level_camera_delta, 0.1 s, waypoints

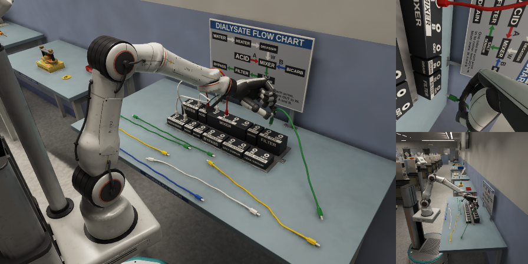R 261 656 1023, 72 47 -50, 53 8 84, 0, tips 23 57 154, 26 76 158, 9 65 89, -14 62 79, -31 60 72. Base. Camera 836, -3 57 82, 100 5 0

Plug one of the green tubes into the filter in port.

R503534547499487490501t504517491i504481488m500500500r500500499l500500500 B500500500
